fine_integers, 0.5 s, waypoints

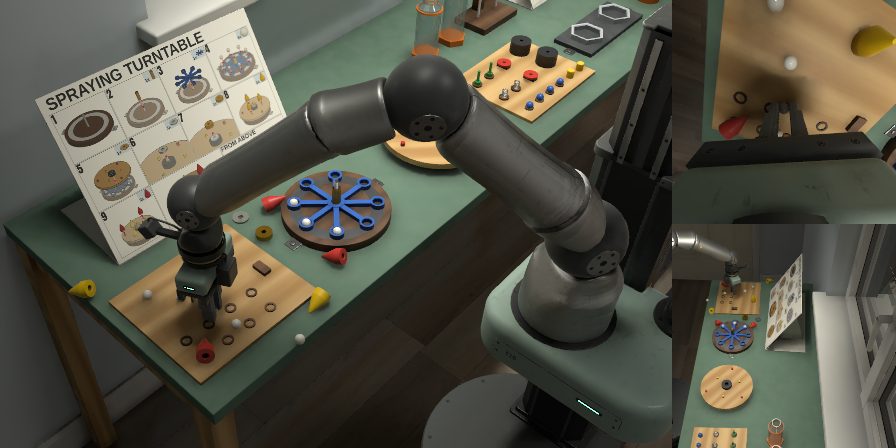R 425 -402 25, 0 0 -100, -89 -46 0, 15. Camera 882 282 978, -53 -49 -69, -68 73 1
42542,-40151,2474,-26803,16377,-22,1462

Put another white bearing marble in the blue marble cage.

35541,-38999,7112,-26807,16384,-14,1176
